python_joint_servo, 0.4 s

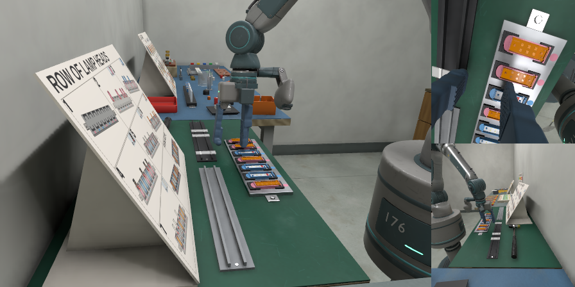R joints 42 28 112 12 43 -125, 417 -298 34, 6 13 -99, -96 27 -2, 51. Torso joints 76. Base. Camera 783 357 310, -39 -85 -35, -91 40 2
arm.servo_j([0.726, 0.484, 1.960, 0.202, 0.748, -2.176])
arm.gripper.move(0.051)
torso.move(0.076)
base.move(0.000, 0.000, 0.000)

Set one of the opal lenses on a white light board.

arm.servo_j([0.711, 0.453, 1.978, -0.023, 0.796, -1.993])
